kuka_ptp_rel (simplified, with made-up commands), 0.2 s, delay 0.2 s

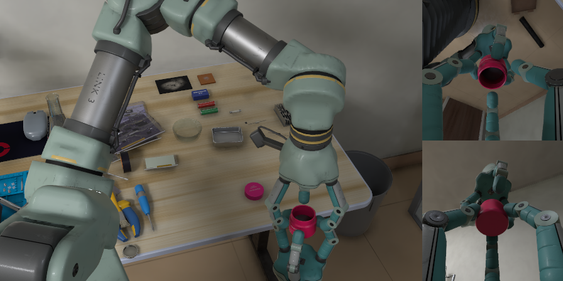R joints 39 -12 -69 53 -10 113 124, 419 149 984, -1 14 99, 75 66 -8, 36, tips 0 -26 146, 22 12 146, -23 12 146. L joints -42 144 55 114 -75 80 94, 418 152 1014, 1 -14 -99, 56 82 -11, 58, tips 0 37 147, 32 -18 147, -32 -19 147. Torso joints 262. Camera 42 -233 1661, 34 64 -69, 89 -45 2

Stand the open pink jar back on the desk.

R: GRIP(20.2)
L: GRIP(42.9)
L: SET_thumb({thumb_x 0.0, thumb_y -3.6, thumb_z 0.3})
L: SET_index({index_x -2.4, index_y 1.3, index_z 0.0})
L: SET_middle({middle_x 2.5, middle_y 1.4, middle_z 0.0})
